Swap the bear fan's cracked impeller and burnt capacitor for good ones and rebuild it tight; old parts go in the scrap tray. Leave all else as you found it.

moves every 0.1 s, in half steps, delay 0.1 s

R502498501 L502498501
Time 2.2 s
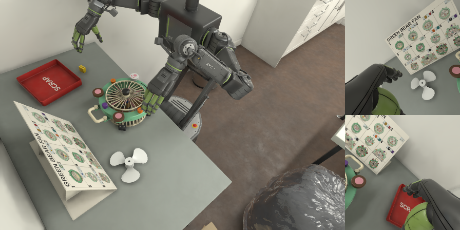C552 R424670473499600499433499426096t515488623i521606624m504606625r487607622l472604602e417656556 L505660388501600500566499575096t515512623i521394624m504394625r487393622l472396602e585653409

E509498
E529495
E548492
E551491
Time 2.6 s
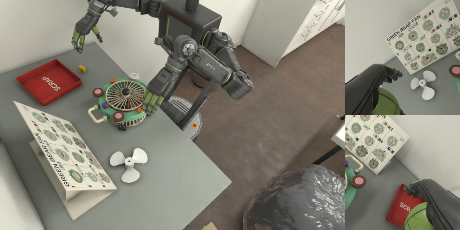C552 R424670473499600500433499426096t515488623i521606624m504606625r487607622l472604602e417656556 L505660388501600500566499575096t515512623i521394624m504394625r487393622l472396602e585653409

hold
hold
hold
hold
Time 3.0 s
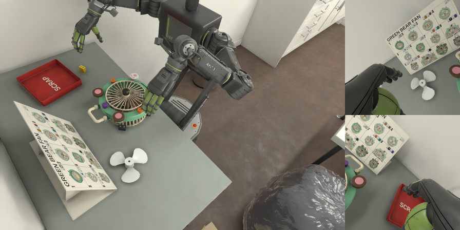C552 R424670473499600500433499426096t515488623i521606624m504606625r487607622l472604602e417656556 L505660388501600500566499575096t515512623i521394624m504394625r487393622l472396602e585653409

hold
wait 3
R504500502499500498500
R509504498497500492500
R518508494493502485500
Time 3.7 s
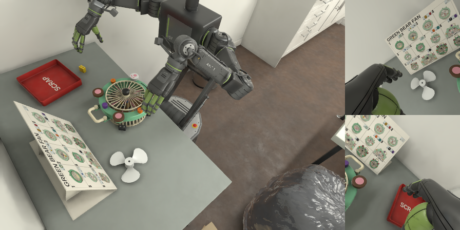C552 R425670473501600499433500426096t515488623i521606624m504606625r487607622l472604602e417656556 L505660388501600500566499575096t515512623i521394624m504394625r487393622l472396602e585653409

R525510491491504479500e500506503
R533514487489504473500e499508506
R542514486488504464500e499512508
R551514484486508455500e499516508
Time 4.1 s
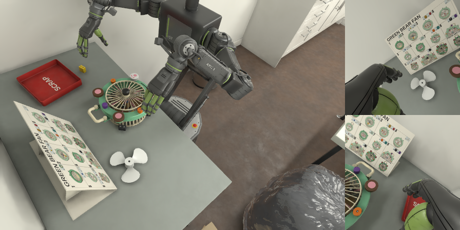C552 R432673469518598492432507427096t515488623i521606624m504606625r487607622l472604602e417657557 L505660388501600500566499575096t515512623i521394624m504394625r487393622l472396602e585653409

R557512482484512447500e500518507
R564508481485514438500e499520511
R567498482486518430500e500524513
R568488483490522422500e499526516
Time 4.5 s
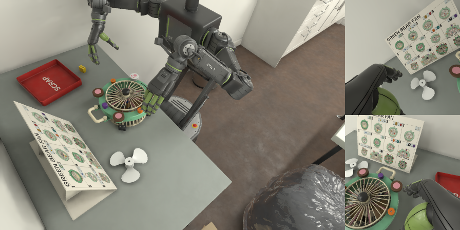C552 R446675465555581479433528431096t515488623i521606624m504606625r487607622l472604602e417661560 L505660388501600500566499575096t515512623i521394624m504394625r487393622l472396602e585653409

R565478483494526414500e501528512
R558468483499530403500e502532516
R546456485502534395500e503528523
R529450485508536388500e504530522
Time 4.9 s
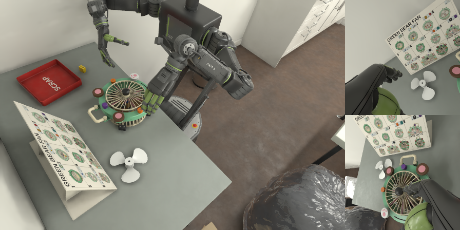C552 R460668460588529461453566442096t515488623i521606624m504606625r487607622l472604602e417667562 L505660388501600500566499575096t515512623i521394624m504394625r487393622l472396602e585652409

R511442484516536382500e504530522
R488440481519536374500e504526522
R466442478523536369500e506528521
R447448477527536364500e506526518
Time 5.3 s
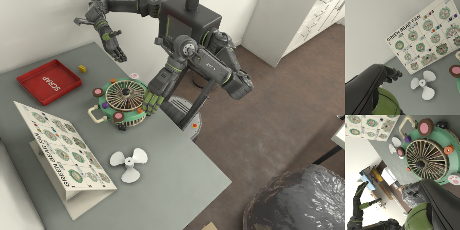C552 R460653455567460438514589457096t515488623i521606624m504606625r487607622l472604602e418673567 L505660388501600500566499575096t515512623i521394624m504394625r487393622l472396602e585653409

R435458477527532364500e505522514
R426472476523528366500e505522506
R429482476521526376500
R439494473518524385500
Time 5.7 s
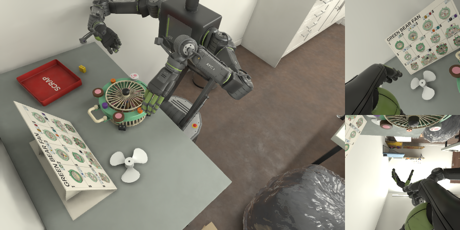C552 R443644448494441419580546461096t515488623i521606624m504606625r487607622l472604602e419677570 L505660388501600500566499575096t515512623i521394624m504394625r487393622l472396602e585653409

R454504472518522395500
R469512473518522405500e498504468
R483520475521520413500e498500464
R494532479525520421500e498496458
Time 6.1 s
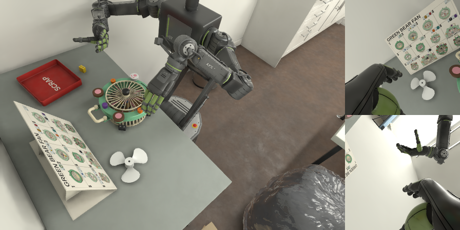C552 R431647442447478418585485449096t515488623i521606624m504606625r487607622l472604602e419679566 L505660388501600500566499575096t515512623i521394624m504394625r487393622l472396602e585653409

R499536486528520428500e496488462
R501540494531522428500e496482465
R499542506533524432500e497476470
R498542517533526434500e498472474
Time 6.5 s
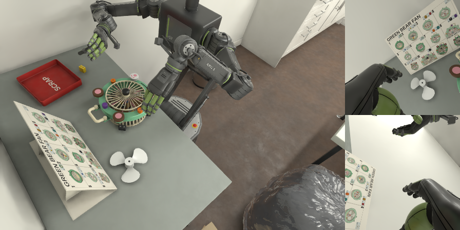C552 R430658439437529428559457431096t515488623i521606624m504606625r487607622l472604602e418677558 L505660387501600500566499575096t515512623i521394624m504394625r487393622l472396602e585653409

R492540529531532436500e497470482
R488534540530536437500e497466487
R485524547528540438500e497464492
R485516552523542442500e499462496
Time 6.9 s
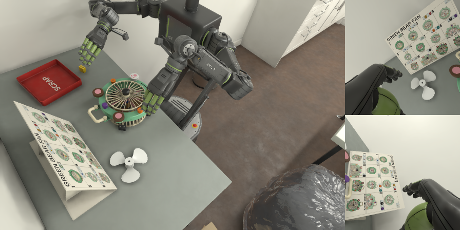C552 R428668446448572454517456412096t515488623i521606624m504606625r487607622l472604602e417670555 L505660387501600500566499575096t515512623i521394624m504394625r487393622l472396602e585653409

R487510555521544446500e499464498
R488504557519544453500e498466504
R491498557518544458500e499470506 Le497500500
R493490556515542463500e499470506 Le497500500
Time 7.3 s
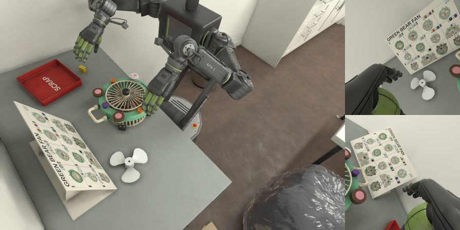C552 R426671459471594481473472408096t515488623i521606624m504606625r487607622l472604602e417663555 L505660387501600500566499575096t515512623i521394624m504394625r487393622l472396602e585653409

R495490552513538467500e501476504
R498490547512534473500e501478504
R500490540510528477500e501482504
R501490534509524483500e501482504
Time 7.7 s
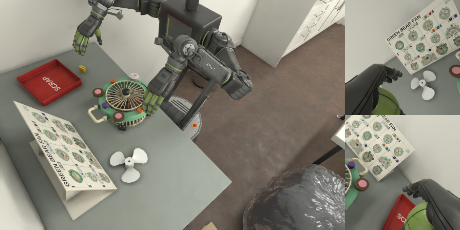C552 R426670470491599495444491418096t515488623i521606624m504606625r487607622l472604602e417657557 L505660388501600500566499575096t515512623i521394624m504394625r487393622l472396602e584653409

R501490527506520488500
R500492520504514492500
R501494512504508495500
R502496506
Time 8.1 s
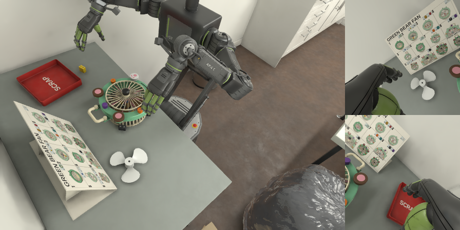C552 R426669475500600500433499425096t515488623i521606624m504606625r487607622l472604602e417655558 L505660388501600500566499575096t515512623i521394624m504394625r487393622l472396602e584653409

hold
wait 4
R502498503
hold
hold
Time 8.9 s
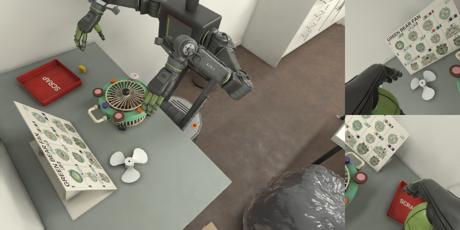C552 R427669476500600500433500426096t515488623i521606624m504606625r487607622l472604602e417654558 L505660388501600500566499575096t515512623i521394624m504394625r487393622l472396602e584653409

hold
Li499500500m500504500
Li498500500m500524497r500516501l500505502
Li496500500m501550480r500543492l502529507
Li495500500m502554456r502562465l506558491
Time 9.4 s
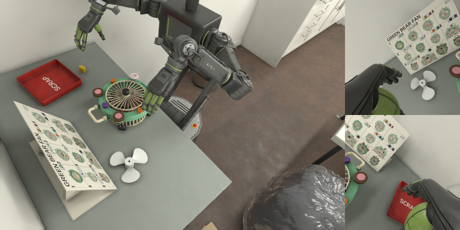C552 R427669476500600500433500426096t515488623i521606624m504606625r487607622l472604602e417654558 L505660388501600500566499575094t515512623i520394624m504411624r487404623l472400604e584653409

Lm502533457r503547448l507558463
Lm501512475l505531455
Lr501503481l501507468
Lm500501495l500500490
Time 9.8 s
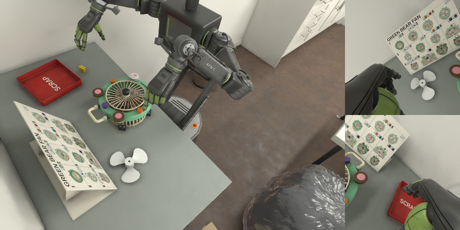C552 R427669476500600500433500426096t515488623i521606624m504606625r487607622l472604602e417654558 L505660388501600500566499575071t515512623i515396624m506456579r490461571l479462567e584653409

Lr500499496l500500495
Ri499500500m500496500 Lr500500498l500500498
Ri498500500m500476497r500484501l500495503 Lr500500498
Ri496500500m501450480r500456492l502471507 Lr500500499l500499499
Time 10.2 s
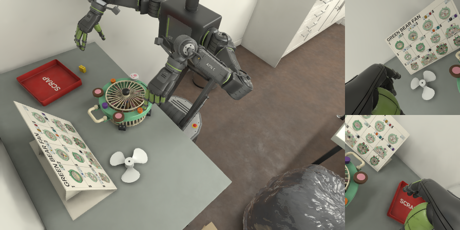C552 R427669476500600500433500426096t515488623i521606624m504603625r487606622l472604602e417654558 L505660388501600500566499575071t515512623i515396624m506456575r490460567l479462560e584653409

Ri495500500m502446456r502438465l507442492
Rm502467457r503453448l507442462
Rm501488475r502480457l504468453
Rl500494469
